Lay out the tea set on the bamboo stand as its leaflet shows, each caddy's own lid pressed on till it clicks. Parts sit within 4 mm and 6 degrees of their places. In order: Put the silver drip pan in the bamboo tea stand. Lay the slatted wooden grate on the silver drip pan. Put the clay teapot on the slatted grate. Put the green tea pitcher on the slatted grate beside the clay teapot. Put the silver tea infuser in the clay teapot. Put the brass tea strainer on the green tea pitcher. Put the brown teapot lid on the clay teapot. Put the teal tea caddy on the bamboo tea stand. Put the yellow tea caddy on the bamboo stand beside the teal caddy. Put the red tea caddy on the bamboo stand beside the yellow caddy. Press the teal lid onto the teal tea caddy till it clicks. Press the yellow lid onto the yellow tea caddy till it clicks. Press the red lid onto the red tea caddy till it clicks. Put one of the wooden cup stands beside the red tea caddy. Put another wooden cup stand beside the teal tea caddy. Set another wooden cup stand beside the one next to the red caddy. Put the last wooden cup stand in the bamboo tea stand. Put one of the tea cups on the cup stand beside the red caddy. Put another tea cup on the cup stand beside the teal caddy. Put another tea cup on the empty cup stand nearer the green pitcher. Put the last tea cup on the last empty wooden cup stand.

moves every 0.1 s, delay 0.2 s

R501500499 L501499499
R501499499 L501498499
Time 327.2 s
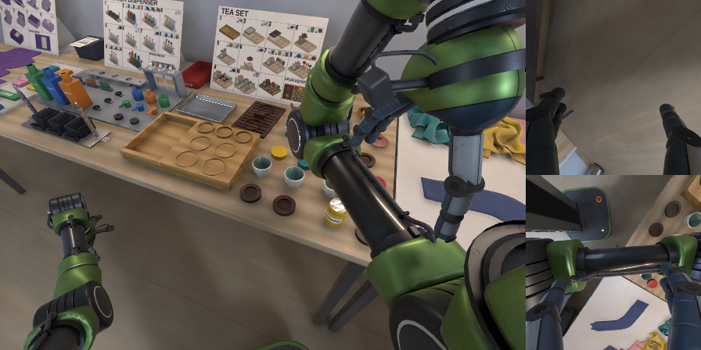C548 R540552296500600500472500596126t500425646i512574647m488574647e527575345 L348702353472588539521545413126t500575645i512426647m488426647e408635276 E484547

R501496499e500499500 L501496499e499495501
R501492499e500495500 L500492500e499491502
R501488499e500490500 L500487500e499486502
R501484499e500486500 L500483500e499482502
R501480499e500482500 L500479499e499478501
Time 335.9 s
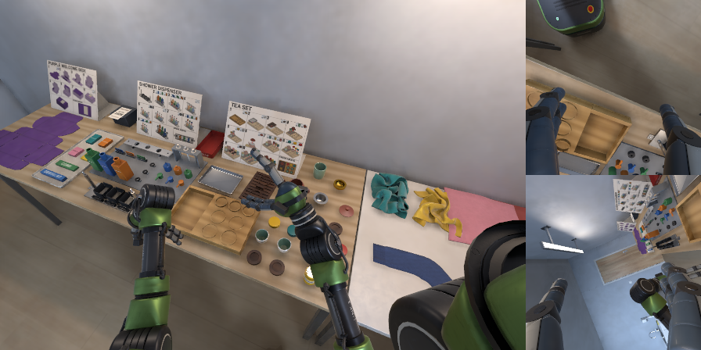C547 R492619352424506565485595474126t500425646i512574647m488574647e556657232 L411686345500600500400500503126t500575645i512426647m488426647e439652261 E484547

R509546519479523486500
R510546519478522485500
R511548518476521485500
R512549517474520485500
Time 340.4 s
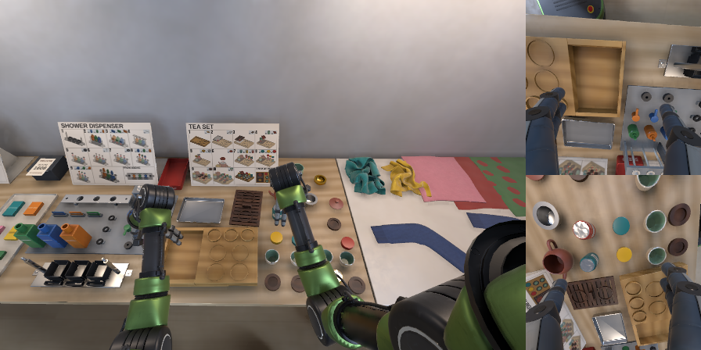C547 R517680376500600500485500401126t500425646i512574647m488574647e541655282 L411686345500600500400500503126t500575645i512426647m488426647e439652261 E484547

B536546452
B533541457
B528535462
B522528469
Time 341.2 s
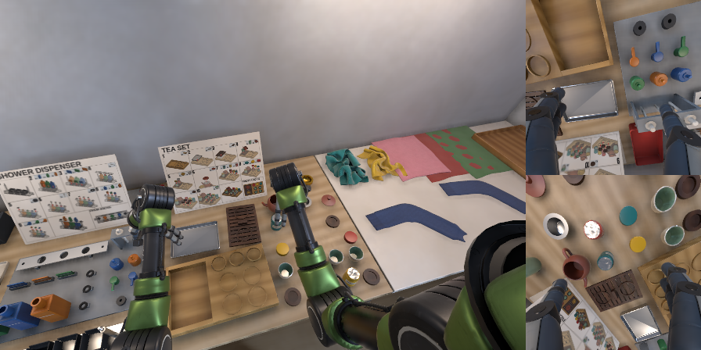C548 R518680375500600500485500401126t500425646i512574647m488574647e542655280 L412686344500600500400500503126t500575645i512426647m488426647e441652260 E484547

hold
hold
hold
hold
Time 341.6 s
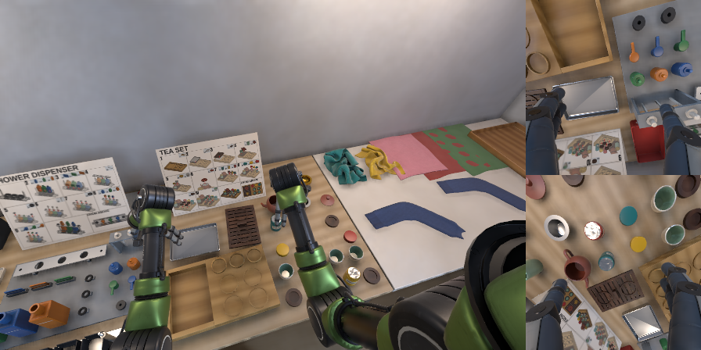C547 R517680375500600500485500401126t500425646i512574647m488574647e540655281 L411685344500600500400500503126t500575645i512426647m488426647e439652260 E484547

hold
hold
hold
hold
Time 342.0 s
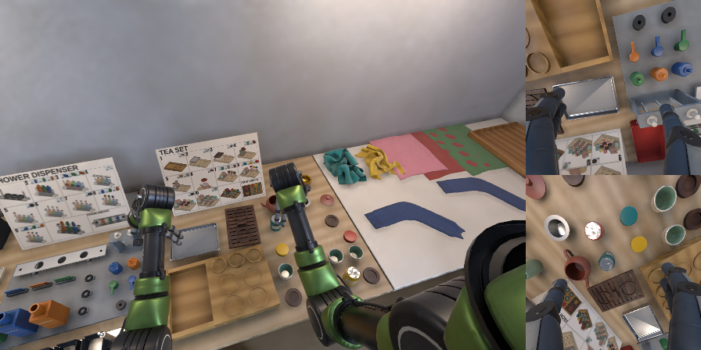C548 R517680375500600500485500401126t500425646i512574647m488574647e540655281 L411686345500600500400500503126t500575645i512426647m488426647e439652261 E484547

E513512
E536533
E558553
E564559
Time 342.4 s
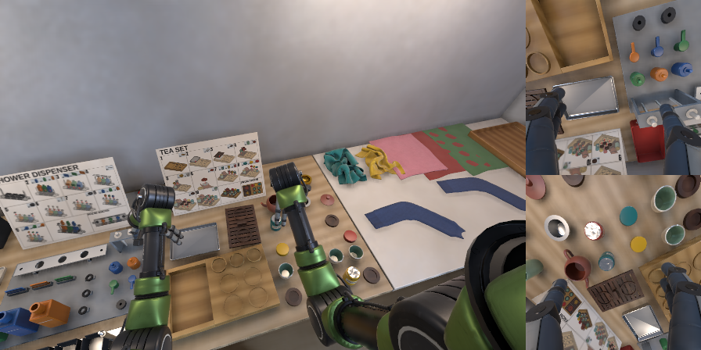C548 R518680375500600500484500401126t500425646i512574647m488574647e541655281 L412685345500600500400500504126t500575645i512426647m488426647e439652261 E484548

R500499499 E548544
L500499499
hold
hold
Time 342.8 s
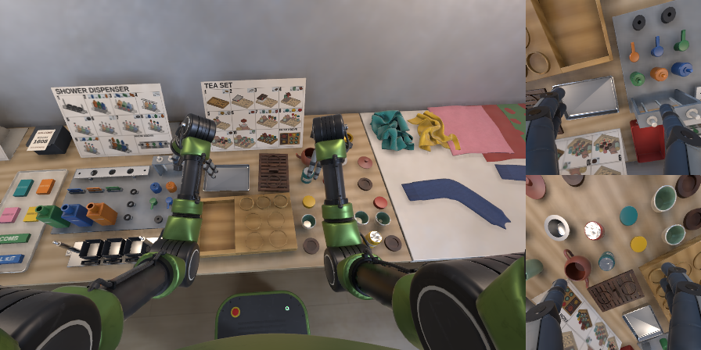C560 R552675370500600500462500408126t500425646i512574647m488574647e552651273 L442681366500600500404500527126t500575645i512426647m488426647e449647277 E498560

hold
hold
hold
L504504501500499500500
L510510504500497500500
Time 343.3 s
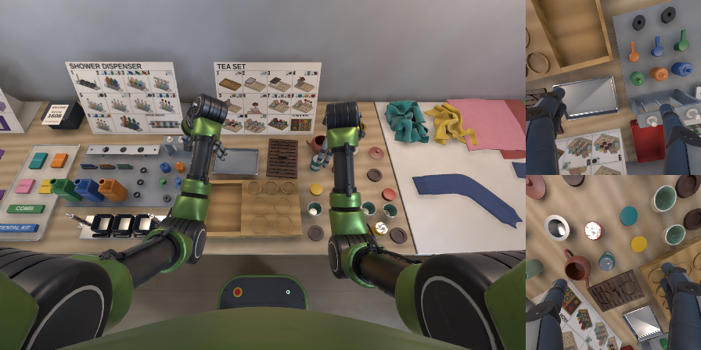C562 R557675369500600500458500409126t500425646i512574647m488574647e554650272 L447680368500600500405500531126t500575645i512426647m488426647e451647280 E500562

L520522510500493500500
L528531515500491500500
L535538518500488500500
L538542520500488500500
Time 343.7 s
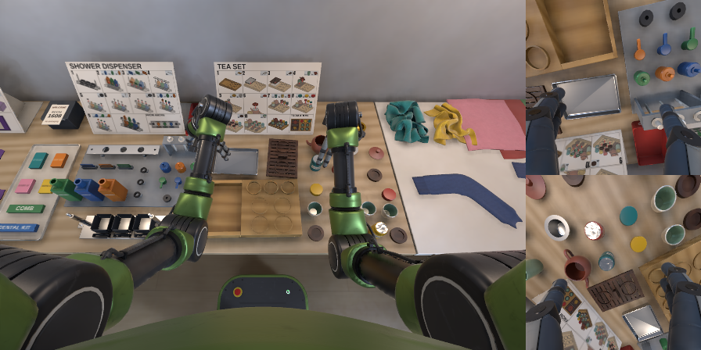C562 R557675369500600500458500409126t500425646i512574647m488574647e554650272 L450683370500600500404500528126t500575645i512426647m488426647e452646282 E500562

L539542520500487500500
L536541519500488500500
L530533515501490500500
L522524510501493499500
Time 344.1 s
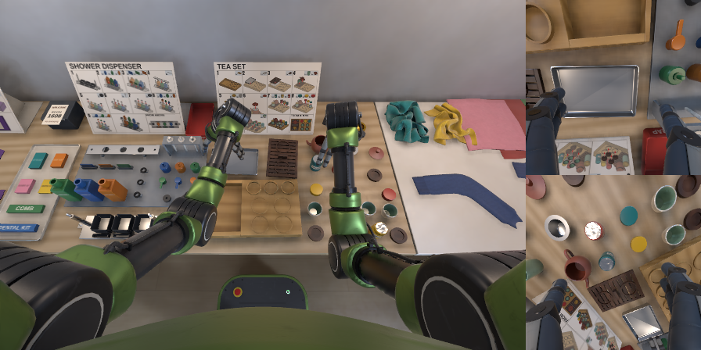C562 R557675369500600500458500409126t500425646i512574647m488574647e554650272 L463698377500600499401500513126t500575645i512426647m488426647e457641290 E500562

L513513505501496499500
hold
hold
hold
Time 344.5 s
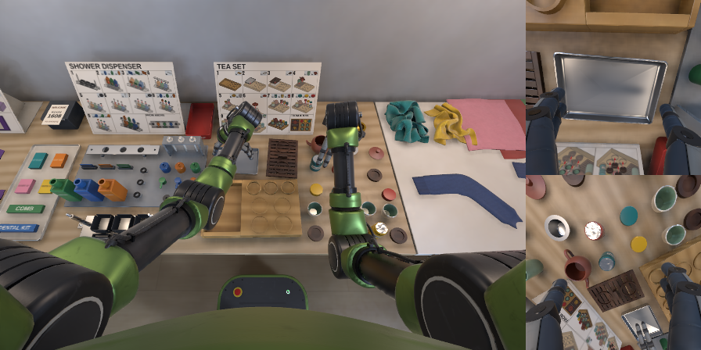C562 R557675369500600500458500409126t500425646i512574647m488574647e553650271 L470706381500600500400500506126t500575645i512426647m488426647e462634298 E500562

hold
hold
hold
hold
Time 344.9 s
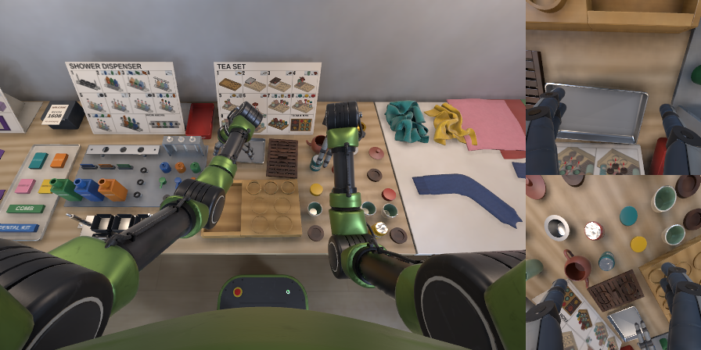C562 R557675369500600500458500409126t500425646i512574647m488574647e554650272 L470706381500600500400500505126t500575645i512426647m488426647e462634298 E500562

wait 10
L498490499500504500500
L495479499500510500500
L485463499500519500500
L473452499500527500500
L460447498500533500500
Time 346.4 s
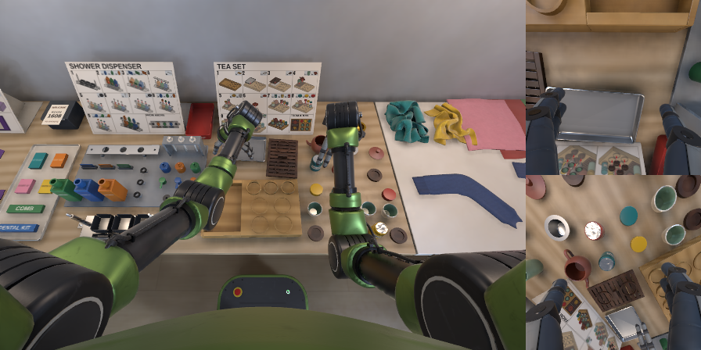C562 R557675369500600500458500409126t500425646i512574647m488574647e553650272 L469704381500600500400500509126t500575645i512426647m488426647e462635297 E500562

L452449498500534501500
L454459498500529501500
L463471499500521501500
L477483499500513500500
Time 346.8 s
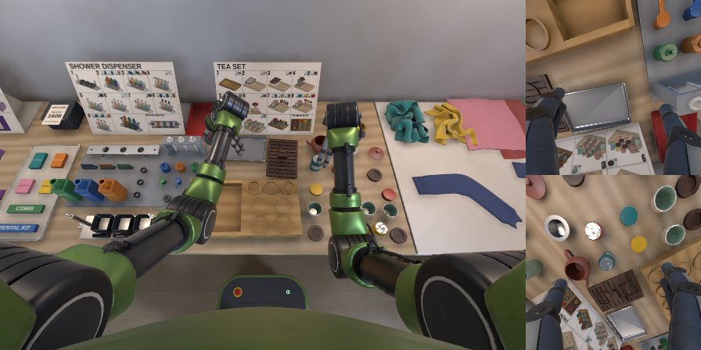C562 R557675369500600500458500409126t500425646i512574647m488574647e553650272 L459689381501600500408501540126t500575645i512426647m488426647e456641290 E500562

hold
hold
hold
hold
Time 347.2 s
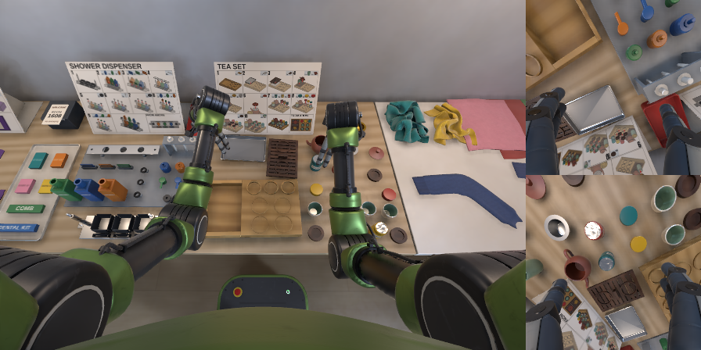C562 R557675369500600500458500409126t500425646i512574647m488574647e554650272 L450681381500600500418500557126t500575645i512426647m488426647e452643287 E500562

B501499500
B508494501
B519484501
B529475502
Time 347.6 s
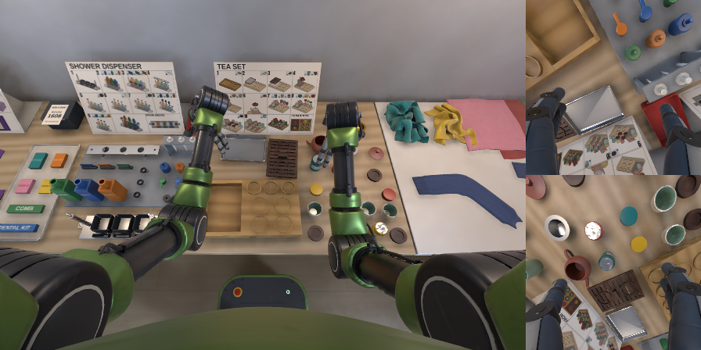C562 R557675369500600500458500409126t500425646i512574647m488574647e554650272 L450681381500600500418500557126t500575645i512426647m488426647e452643287 E500562

L504501504500500501500 B533472502
B530475502
B519484501
hold
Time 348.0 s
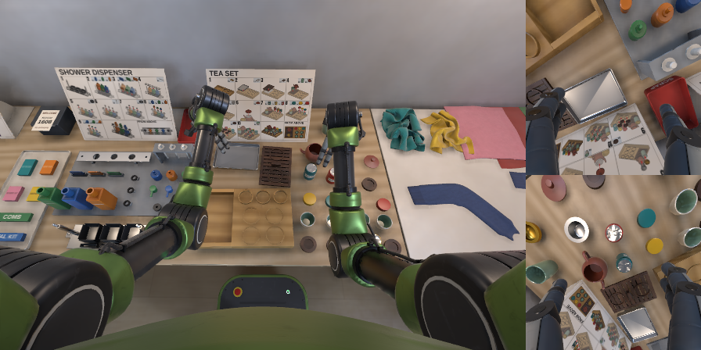C562 R557675369500600500458500409126t500425646i512574647m488574647e552650270 L450681381500600500418500557126t500575645i512426647m488426647e450643286 E500562

hold
hold
hold
hold
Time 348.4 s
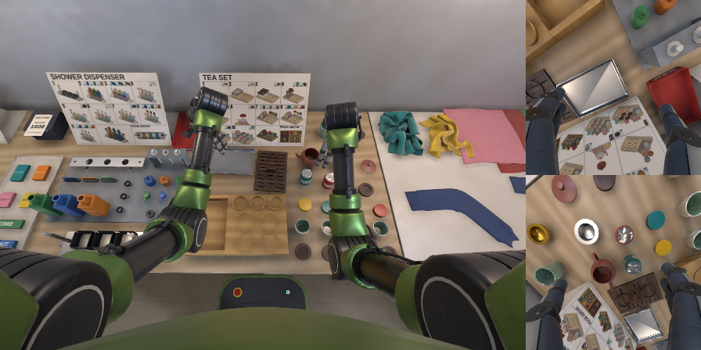C562 R556674368500600500458500409126t500425646i512574647m488574647e553650271 L449681380500600500418500557126t500575645i512426647m488426647e451644286 E500562

hold
hold
hold
hold
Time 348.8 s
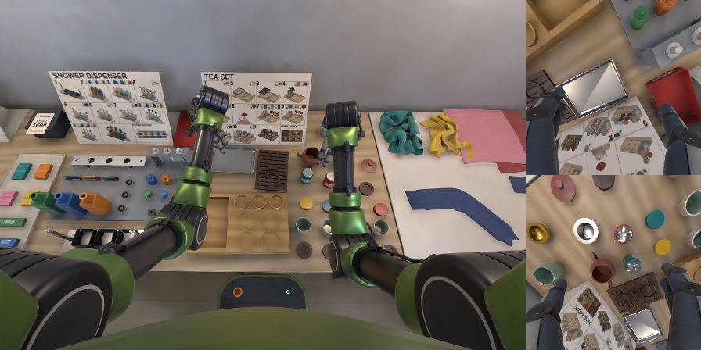C562 R557675369500600500458500409126t500425646i512574647m488574647e553650271 L450681381500600500418500557126t500575645i512426647m488426647e451643286 E500562

hold
hold
hold
hold
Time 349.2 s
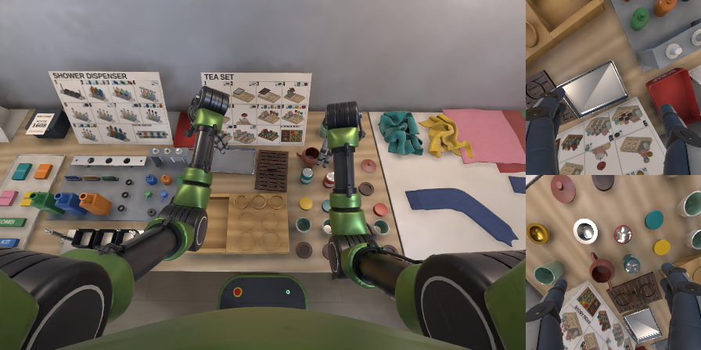C562 R557674369500600500458500409126t500425646i512574647m488574647e554650272 L450681381500600500418500557126t500575645i512426647m488426647e452643287 E500562

R493505500500498500500t500504500i500496500m500496500
R482510499500496500500t500512500i500488500m500488500
R466521500500493500500t500512500
R453529501500491500500t500511499i500489499m500489499
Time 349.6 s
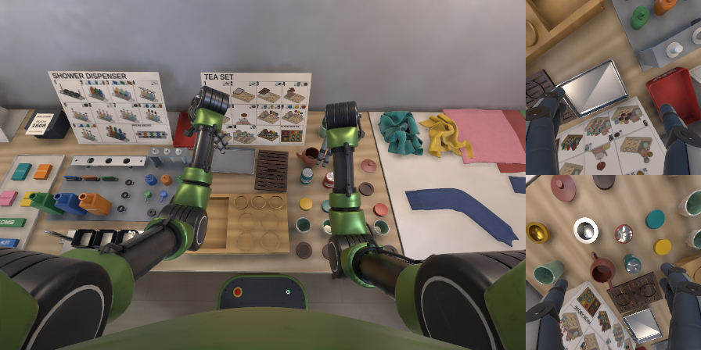C562 R557675369500600500459500409126t500426646i512573647m488573647e553650271 L450681381500600500418500557126t500575645i512426647m488426647e451643287 E500562

R444536502500489500500t500511500i500489500m500489500
R440538502500487500500t500511500i500489500m500489500
R438539502501487500500t500512500i500488500m500488500
R438539502501487500500t500511500i500489500m500489500
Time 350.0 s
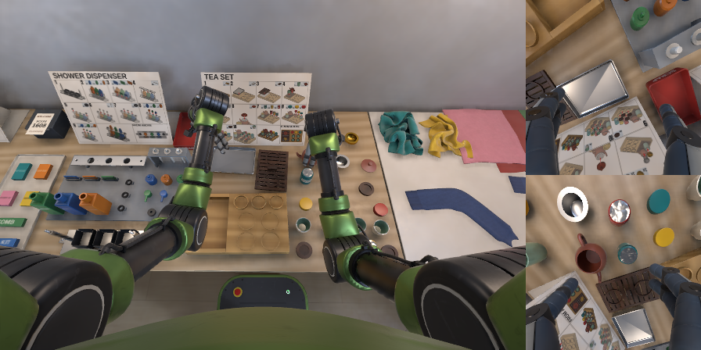C562 R542685370500600499468499405096t500443646i512556647m488556647e551650271 L450681381500600500418500557126t500575645i512426647m488426647e452643287 E500562

R438539502501487501500t500511500i500488500m500488500
R440538502500487501500t500512500i500488500m500488500
R450532502500489501500t500512500i500488500m500488500
R462524501500492501500t500512500i500488500m500488500
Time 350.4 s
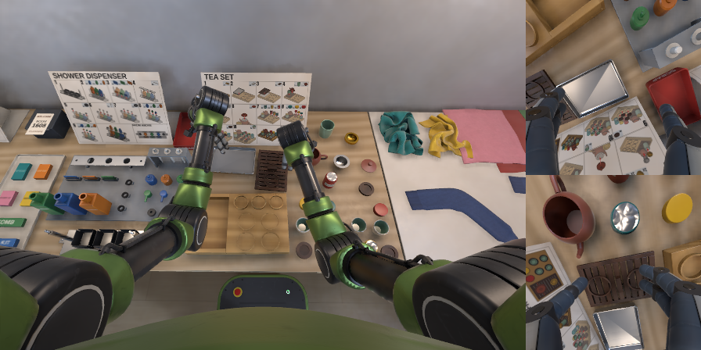C562 R522698371500600500482500402068t500457646i512542647m488542647e546650271 L450681381500600500418500557126t500575645i512426647m488426647e452643287 E500562

R478514500t500512500i500488500m500488500
Rt500512500i500488500m500488500
Rt500513500i500487500m500487500
Rt500504499i500497499m500497499
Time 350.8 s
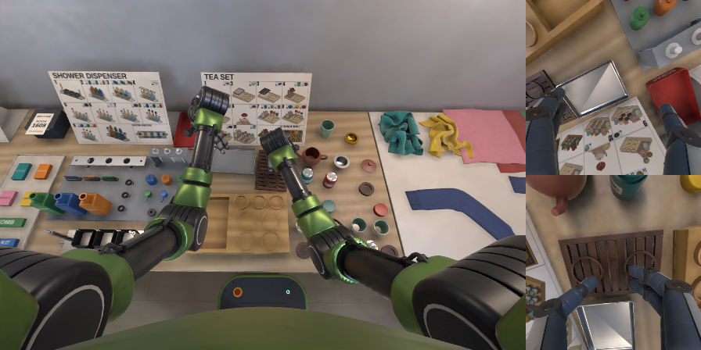C562 R510705371500600499491499400039t500471646i512528647m488528647e542648274 L450681381500600500418500557126t500575645i512426647m488426647e452643287 E500562

Rt500511496i500491497m500491497
Rt500502499i500498499m500498499
Rt500510497i500492498m500492498
Rt500514495i500489497m500489497
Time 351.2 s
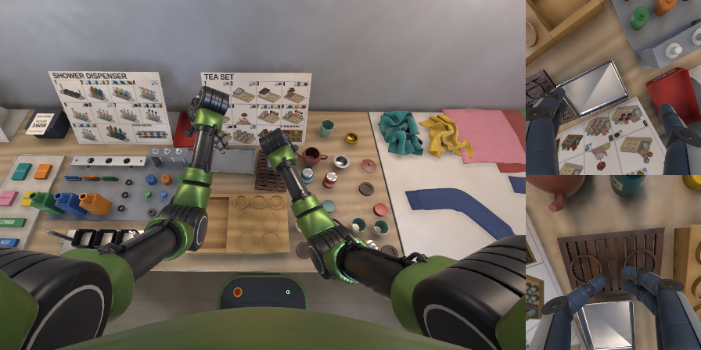C562 R510706371500600500491500400018t500483644i512518645m488518645e542648274 L450681381500600500418500557126t500575645i512426647m488426647e452643287 E500562

Rt500498502i500500502m500500502
Rt500499501i500500501m500500501
Rt500491504i500506503m500506503
Ri500503501m500503501
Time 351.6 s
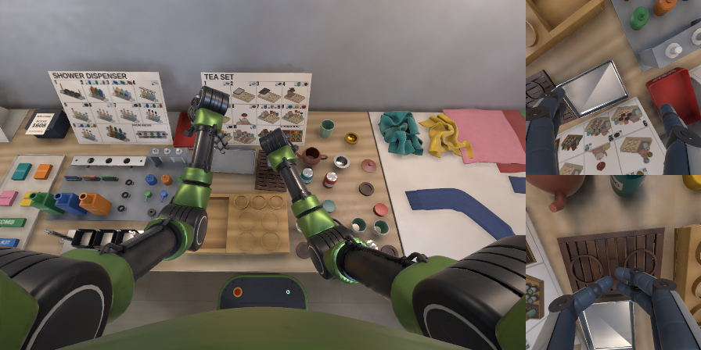C562 R510706371500600500491500400006t500489643i512512645m488512645e542648274 L450681381500600500418500557126t500575645i512426647m488426647e452643287 E500562

R500501499
R500505499501500499500
R500511499
R500518499
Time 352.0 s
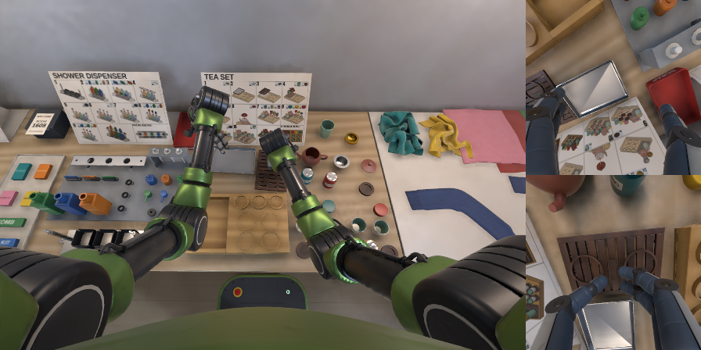C562 R510706371500600500491500400015t500483645i512516647m488516647e542648274 L450681381500600500418500557126t500575645i512426647m488426647e452643287 E500562

R500522499
R499523499500499500500
R499519499
R500514499
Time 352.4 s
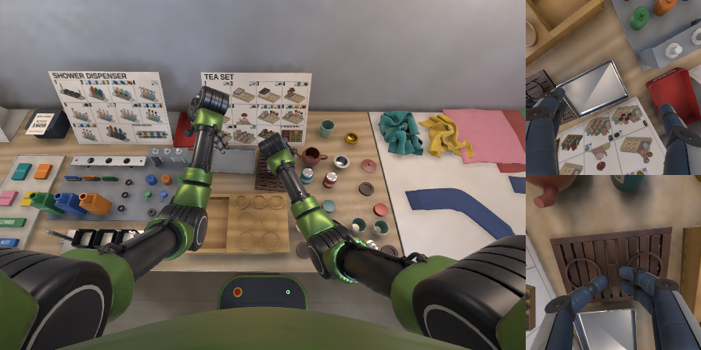C562 R510712371500600500491500400016t500483645i512516647m488516647e542648274 L450681381500600500418500557126t500575645i512426647m488426647e452643287 E500562

R501509499
hold
hold
Rt500498501
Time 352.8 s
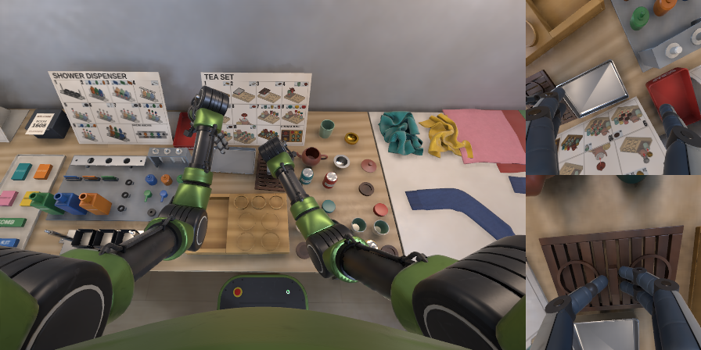C562 R509716371500600500492500400015t500484645i512516647m488516647e541648275 L450681381500600500418500557126t500575645i512426647m488426647e452643287 E500562

hold
Rt500497501
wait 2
Rt500503501i500495500m500495500
R500502499500501500500
Rt500504501i500495500m500495500
R500500499t500500499i500499500m500499500
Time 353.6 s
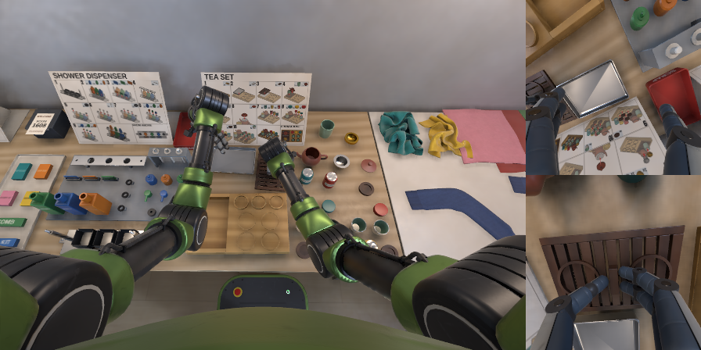C562 R509716372500600501492501400013t500485645i512515647m488515647e542648275 L450681381500600500418500557126t500575645i512426647m488426647e452643287 E500562

Rt500508496i500493497m500493497
Rt500516492i500486494m500486494
Rt500522489i500482492m500482492
hold
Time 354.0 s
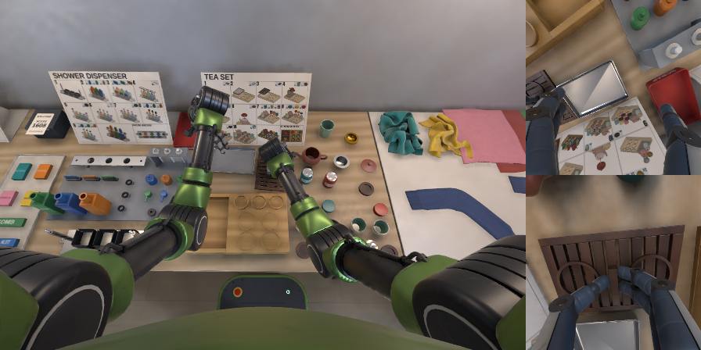C562 R509717372500600501491501400009t500487645i512513647m488513647e541648275 L450681381500600500418500557126t500575645i512426647m488426647e452643287 E500562

hold
R500498499
R500493499500499500500
R500484500500500500500 L501500499500499500500
R501466499500505500500 L505506499500496500500
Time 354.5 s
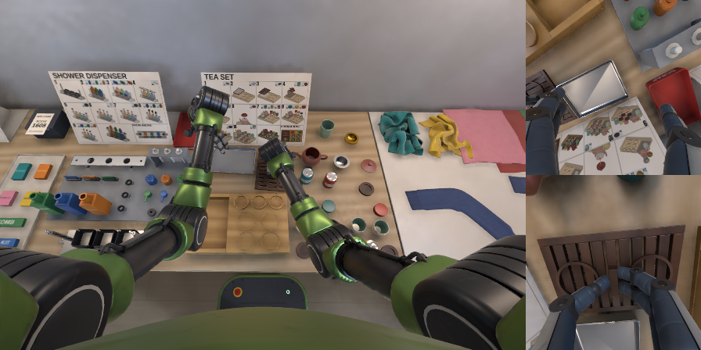C562 R509717371500600500491500400006t500489644i512512646m488512646e541648274 L450681381500600500418500557126t500575645i512426647m488426647e452643287 E500562

R503450496500511500500 L512515499500491500500
R508438488500518500500 L522529499500482500500
R515438478500523500500 L531541499500474500500
R524453464500525500500 L537550500500469500500
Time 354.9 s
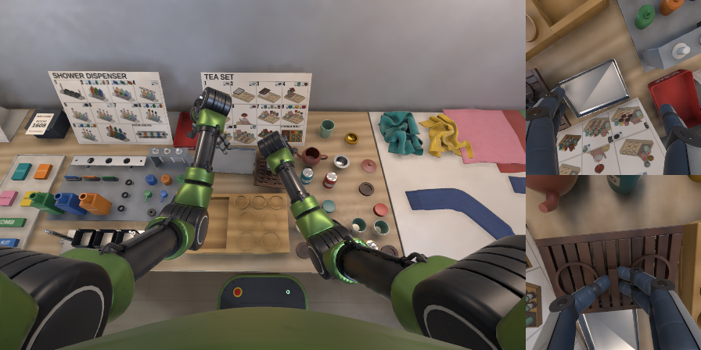C562 R510709371500600500487500401006t500489644i512512646m488512646e542648274 L451683381500600500416500554126t500575645i512426647m488426647e452643287 E500562

R532473453500524500500 L539551500500467500500
R531491455499520500500 L533544499501472500500
R525502465499515500500 L525532498501479501500
R515505479499510500500 L514519498501487500500
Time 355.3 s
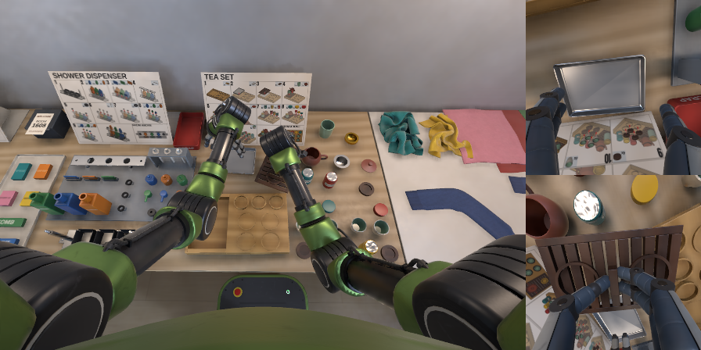C562 R517692360500600501460501408006t500489644i512512646m488512646e544651267 L463700381500600499402500522126t500575645i512426647m488426647e458639293 E500562

hold
hold
hold
R500499498500500499500 L500499499
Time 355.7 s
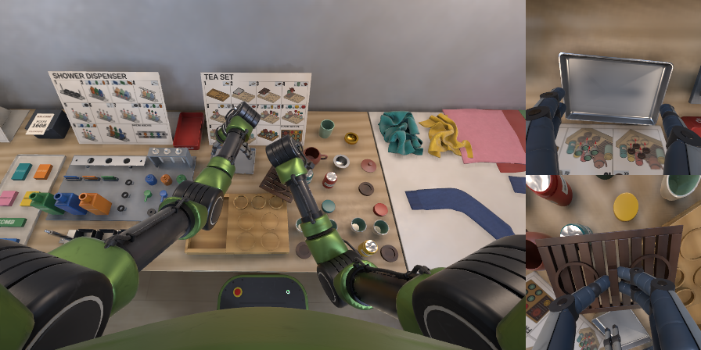C562 R522693354500600500451500413006t500489644i512512646m488512646e547653260 L468706381500600500400500507126t500575645i512426647m488426647e461635298 E500562

hold
hold
hold
hold
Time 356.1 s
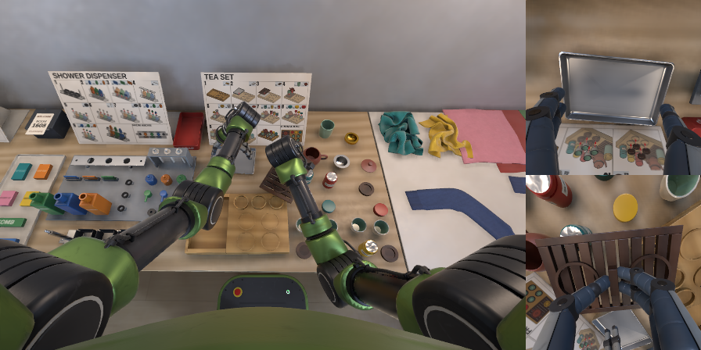C562 R522694353500600500450500413006t500489644i512512646m488512646e547653260 L468706381500600500400500507126t500575645i512426647m488426647e461635298 E500562

L499503499
L499507499
L499515499
L500521500499500501500
L500524500
